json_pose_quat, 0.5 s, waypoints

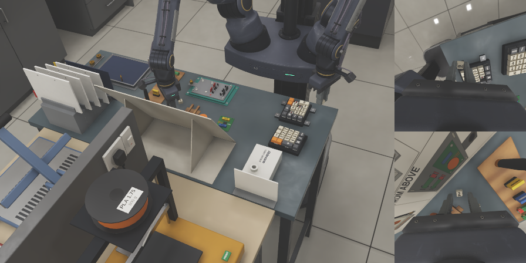R 486 -305 36, 0 0 -100, -68 -74 0, 36. L 319 210 72, 0 0 -100, 89 -45 0, 17. Camera 1436 345 1106, -59 -35 -73, -40 91 -11
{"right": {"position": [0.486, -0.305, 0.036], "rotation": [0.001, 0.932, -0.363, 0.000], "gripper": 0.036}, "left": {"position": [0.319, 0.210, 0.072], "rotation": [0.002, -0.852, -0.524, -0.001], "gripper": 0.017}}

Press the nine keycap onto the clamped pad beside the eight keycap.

{"right": {"position": [0.485, -0.305, 0.037]}, "left": {"position": [0.334, 0.178, 0.072], "rotation": [0.001, -0.997, -0.078, 0.001], "gripper": 0.010}}
